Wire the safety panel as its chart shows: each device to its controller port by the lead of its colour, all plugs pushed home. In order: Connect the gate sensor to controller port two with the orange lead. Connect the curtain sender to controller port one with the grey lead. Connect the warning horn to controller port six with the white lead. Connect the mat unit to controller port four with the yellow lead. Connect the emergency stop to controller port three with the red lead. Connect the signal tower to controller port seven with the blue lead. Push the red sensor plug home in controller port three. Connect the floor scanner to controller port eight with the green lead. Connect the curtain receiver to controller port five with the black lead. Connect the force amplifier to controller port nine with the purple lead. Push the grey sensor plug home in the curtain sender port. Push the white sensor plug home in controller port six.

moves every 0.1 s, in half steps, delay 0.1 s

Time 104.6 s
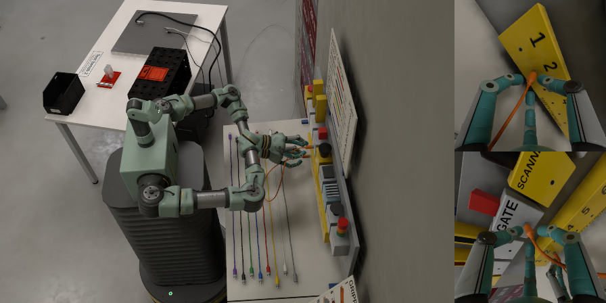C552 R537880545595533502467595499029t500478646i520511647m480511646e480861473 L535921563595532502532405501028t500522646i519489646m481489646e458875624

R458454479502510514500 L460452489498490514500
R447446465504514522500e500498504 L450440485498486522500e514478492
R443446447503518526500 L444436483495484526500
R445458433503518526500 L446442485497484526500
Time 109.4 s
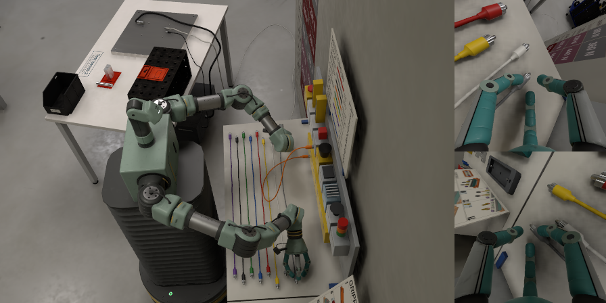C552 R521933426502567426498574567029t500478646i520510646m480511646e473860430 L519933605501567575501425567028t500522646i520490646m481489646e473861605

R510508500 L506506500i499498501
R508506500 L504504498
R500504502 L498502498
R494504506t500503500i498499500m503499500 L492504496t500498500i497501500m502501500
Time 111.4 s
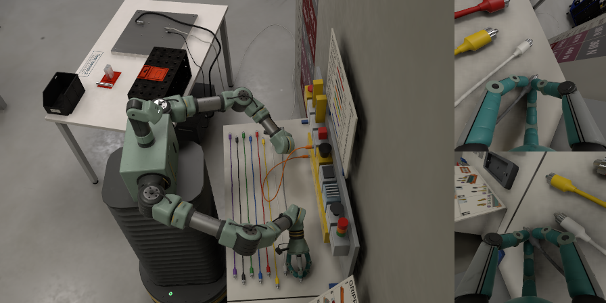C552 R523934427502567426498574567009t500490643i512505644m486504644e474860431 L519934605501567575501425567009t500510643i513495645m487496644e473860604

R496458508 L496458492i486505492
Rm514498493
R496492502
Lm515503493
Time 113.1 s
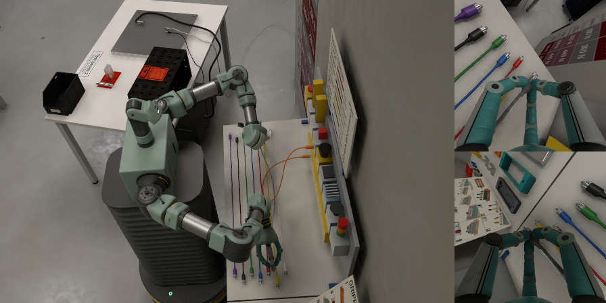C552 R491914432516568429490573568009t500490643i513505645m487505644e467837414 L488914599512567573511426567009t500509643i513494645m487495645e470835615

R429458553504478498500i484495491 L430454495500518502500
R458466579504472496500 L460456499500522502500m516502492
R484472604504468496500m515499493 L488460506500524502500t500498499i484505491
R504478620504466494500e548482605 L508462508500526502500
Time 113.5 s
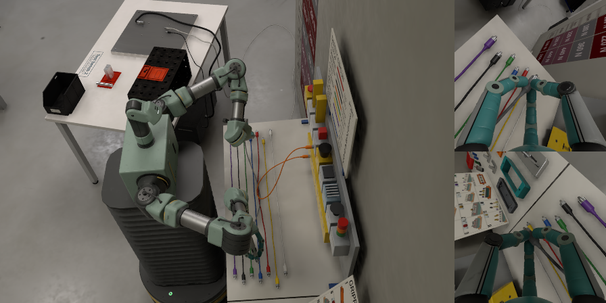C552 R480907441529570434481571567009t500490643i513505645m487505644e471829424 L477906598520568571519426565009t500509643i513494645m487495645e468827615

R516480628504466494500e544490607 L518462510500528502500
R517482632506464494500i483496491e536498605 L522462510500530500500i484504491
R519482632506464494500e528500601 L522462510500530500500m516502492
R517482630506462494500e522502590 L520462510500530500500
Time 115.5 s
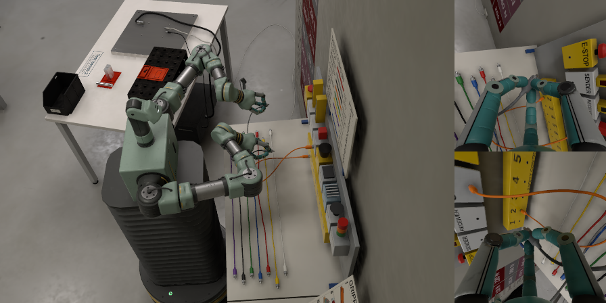C552 R501893559576564512436571529009t500490643i512506644m487505644e479855486 L500876606566570526566429525009t500510643i512494645m487495645e431839654

R573544571514488492500i483496490 L575482461502536490500
R589560556516494492500t500501500 L589486448502538488500
R595570544518498494500t500501500 L595494444502534488500
R595576532518500494500t500499500i482496490 L593500444502528488500
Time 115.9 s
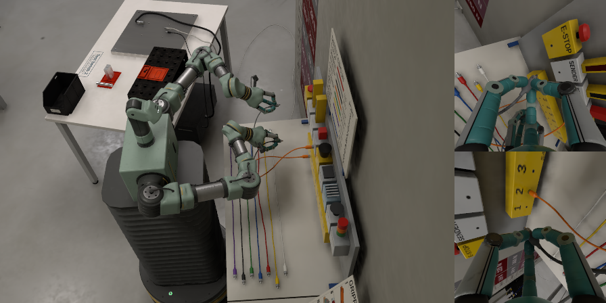C552 R515902572577560522437571530009t500490643i512506644m487505644e476865490 L514873599574567511566425510009t500510643i512494645m487495645e436843651

R590578520518500496500t500500499 L585512452500520490500
R580580510516500496500 L577526463i483504490
R566570501514500496500t500501500 L564534475
R550554497512500498500t500500501 L548534485t501500500
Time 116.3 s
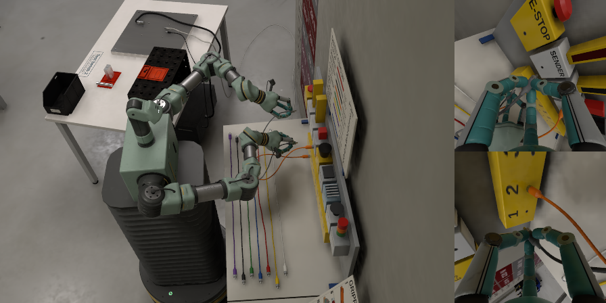C552 R531916577579556527438569538009t500490643i512506644m487505644e473871492 L530876592578563503563422503009t500510643i512494645m487495645e444847646

R532534495508500498500 L530526493502500498500
R516514496t500506497i486493493m514494493
hold
hold
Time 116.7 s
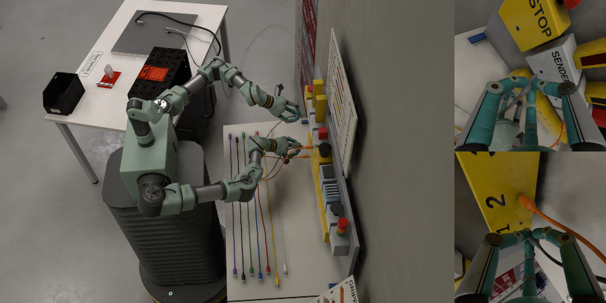C552 R537922577579554529439568541009t500491643i513505645m487505644e472873493 L535880591578562504562422502009t500510643i512494644m487495645e447850644

Ri485494492
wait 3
R498496496 L498496496m518501491
hold
hold
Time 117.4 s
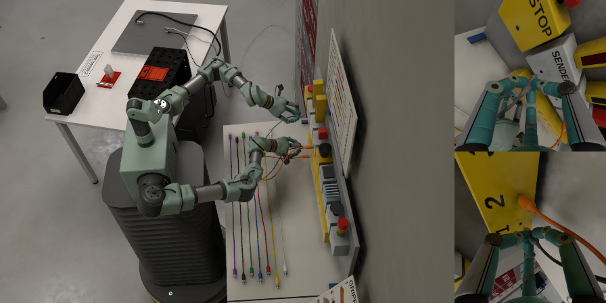C552 R537922576579554529439568541008t500491643i513505645m487504644e472873493 L535880590578562504562422502009t500510643i513494645m487495645e447850644

Li483504491m517501492
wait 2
R504494496500500504500t500508496i481492489m518493490 L508494498498500506500t500497499i478506487m522503488
R510492494500502508500t500509495i480491488m519493489 L516490496498502510500t500496498i477507486m523504487
R514490494 L520488496498502510500
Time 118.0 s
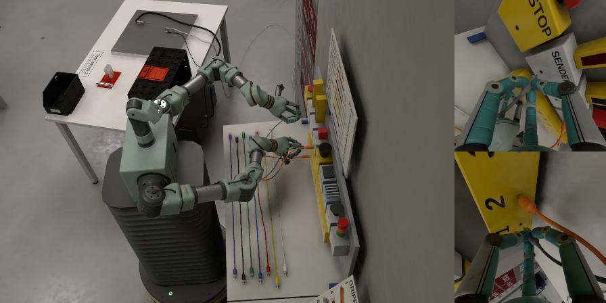C552 R538922576578555529438567541008t500491643i513504645m487504644e473872493 L537880590576564503564424503008t500509643i512494644m487495645e448849643

R512492496t500509495m519493489 L516492496
R512494496 L512496498
R510496498 L510496498t500498499
R510498496i480492488 L510496498
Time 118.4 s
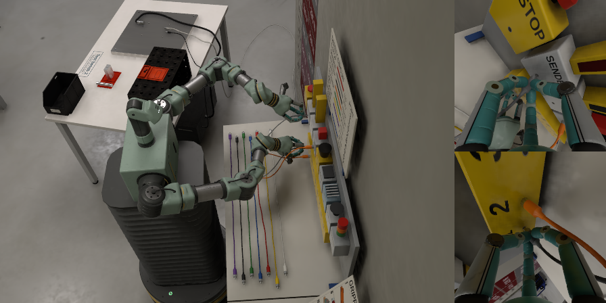C552 R540921576577557528437566541006t500494642i513503645m487503644e473871494 L539880590575566502566425502008t500509643i512494644m487495645e449848641

R512498494 L512498498m522503487
R512500494 L512498498i477506486
R512500494t500505498 L512500500i478506487m522503488
hold
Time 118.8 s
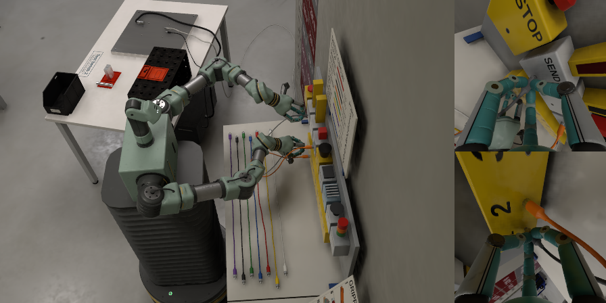C552 R541921576577557529437566541003t500496640i512503645m489504644e473871494 L540879590575567502566425502008t500508642i512493644m488494644e450848641

Lt500499500i484506491m517503492
R506500494t500499501i486496493m512495494 L506498498t500500501i494502497m506502498
R502500494t500490504i497502499m502501500 L504498498t500501500i500501500m499500500
Rt500484505i505507501m494505502 L502498498t500503500i501500500m498500500
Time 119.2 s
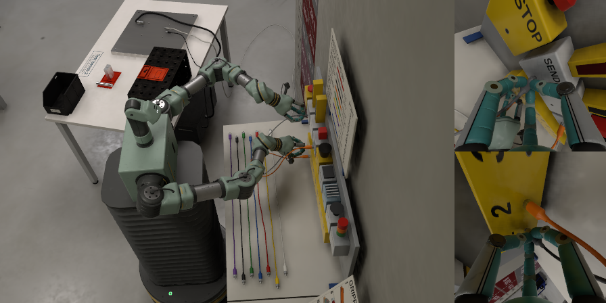C552 R541921576577557529437566541004t500494642i512503645m488505644e473871494 L541879590575566502566425502010t500508643i514493645m487493645e450848640

Rt500483505i507508502m493506502 L498500498500500498500t500504500i501499500m498499500
R490502498500502492500t500491503i507508502m493506502 L488500498500500490500
R478502500500504486500i506505502m495505502 L478502498500500482500m499499500
R472504499500508480500t500497501i504504501m498502501 L472504497500500476500
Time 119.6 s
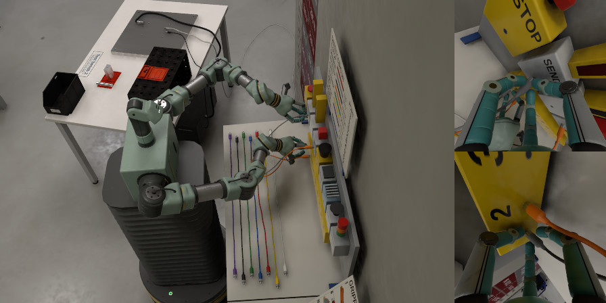C552 R541922575580554528440568542027t500479647i519511647m481511647e472873494 L541880590578563502563422502015t500512643i515492645m485492645e449850642

R472502501500508478500t500499500m501500500e484524516 L470504495500500474500
R474506502500508478500 L474506496500502474500
R478504502500508478500i500499500 L480508496500502474500m501501500
R480506502500508478500i499499500 L482508498501500474500t500504502i501499501m500500501
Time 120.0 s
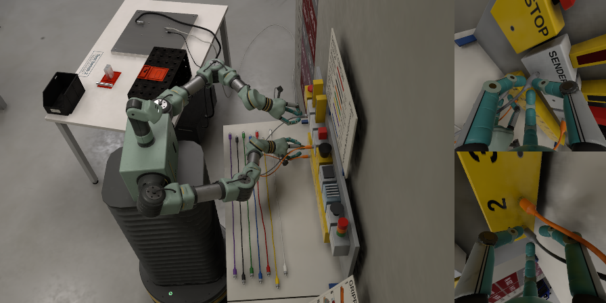C552 R537923576587543524451575545029t500478647i521513647m482511647e469877496 L536881590587550502550413502015t500512643i515492645m485492645e444855645

R482504502500508478500t500504500i496497500m503498500 L484508498501500474500t500506504m500499502
R486504500498508478500t500501499i499498499m501499499 L486504496501500474500t500503502i497501499m502500499
R492502500500506480500t500505498i493495497m507495497 L490502496502502476500t500503502i500500501m500499501
R494500500500504486500t500501500i497498500m501499500 L494500496502502484500t500497499i494503498m506503498
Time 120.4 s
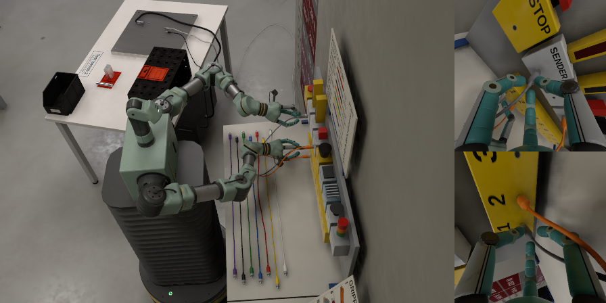C552 R535924577593531519463581546022t500481646i518510646m484509646e465882500 L534882590593536502536407501017t500516646i514492645m486492645e440861647

Rt500506498i492496497m507496497 Lt500502501i502499501m498499501
Rt500510496i487493493m513493493 L498498498500500498500i502499501m499499501
Rt500501501i499499501m501500501 Lt500498501i499500501m501501501
Rt500499502i501501503m498501503 L498496498
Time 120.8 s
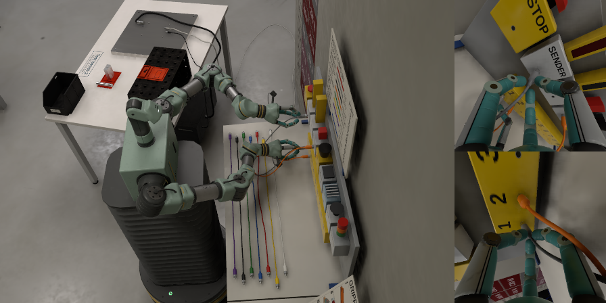C552 R535924577594529519466582547005t500489643i510505643m492505643e464883501 L534883590594533501533406501018t500517646i515492646m486492646e439862647

Rt500496502i502502502m497502502 Lt500495500i496502500m504502500
Rt500506497i491495495m509495495 Lt500495500i496502500m504502500
Rt500514493i483490489m517490489 Li496502500
Rt500515493i482490488m518490488 Lt500496498i495503497m505503497
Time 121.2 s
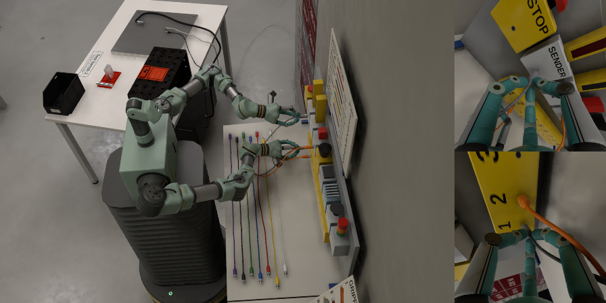C552 R535924577594528519466582547004t500489644i509505644m492504644e464883501 L534882590594533502533405501008t500511647i511493647m490494646e439862647

R498496498t500512494 Lt500494497i493505496m507504496
R500492498500500500500m516491490 L500492498t500494497i493505496m507504496
R504488498 L504488498t500495498i492504496m508504496
R508488496 L510488498t500495498i491505495m509504496
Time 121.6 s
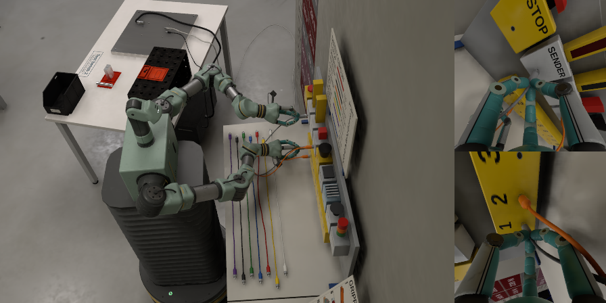C552 R535923577594528518466582547003t500490644i509504644m492503644e465883501 L534882590595533501533405501003t500508645i509495646m491496645e439862647

R514492494 L514492498t500494497i490506494m510505495
R520498494 L520496498t500494497i489506494m511506494
R524500494 L524500500t500493497i488507494
R524500494 L524502500i488507493m512507493
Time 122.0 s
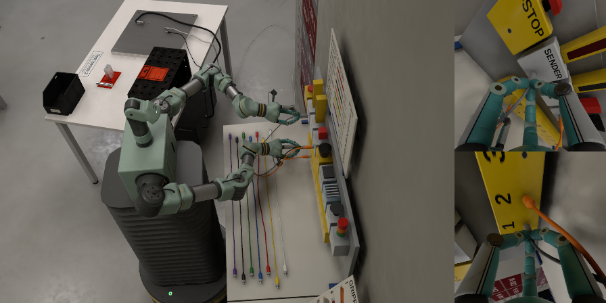C552 R535922577594528519466582547002t500491644i509504644m493503643e465882501 L535880590595532501532405501001t500507644i509494645m492496645e440862646

Lt500492496i487508492m513507492
R514502494 L510502498i486509491m514508491
R500500498 L498500500t500491495i485510490m516509490
hold
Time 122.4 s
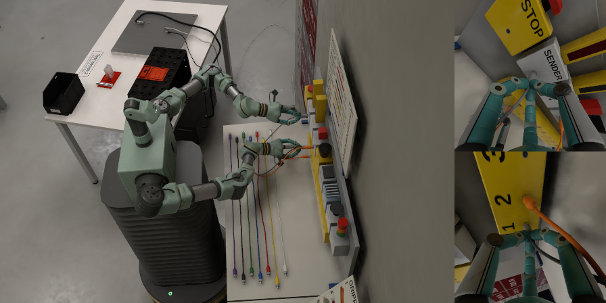C552 R536922577594528519466582547002t500491644i509504644m493503643e465882501 L536881590595532501532405501001t500506645i508494645m492496645e441862646

R500498496 Lt500491495i485509491m515508491
L500498498t500492495i486509491
Lm514508491
hold
hold
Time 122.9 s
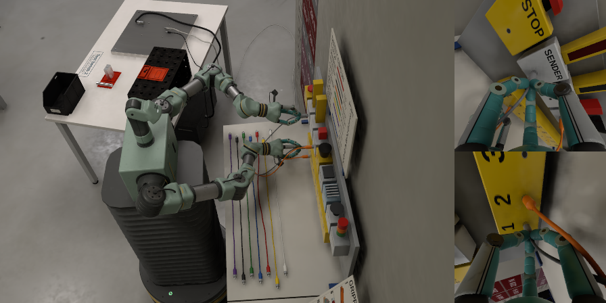C552 R536922577594528519466582547002t500490644i509504644m493503643e465882501 L536881590595533501533405501001t500507645i508495645m492496645e440862646

Re506484510 Lt500490494i485509490m516508490
Re510470514
R502498498e510460518
Re508460520 Li484510489
Ri484492490m515492490e506466518 Li485509490
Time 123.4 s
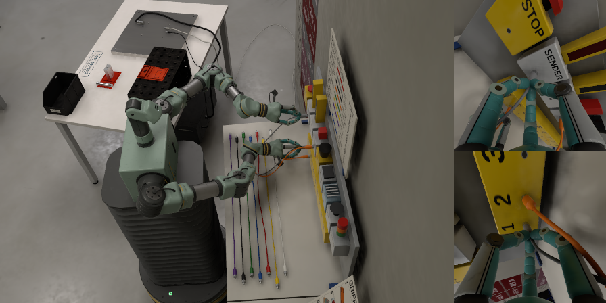C552 R536922577594528519466582547002t500490644i509504644m493503643e467877503 L536881590595533501533405501001t500507645i508495645m492496645e440862646

Rt500504497i491496495m507497495 Lt500498498i492505495m508504495
R500498496t500494501i503503501m496504501 Lt500509501i504498500m496497500
Rt500488503i510507503m489508503 Lt500514502i510494501m490493501
Rt500487503i511508503m488508503 Lt500515503i511493502m489492502
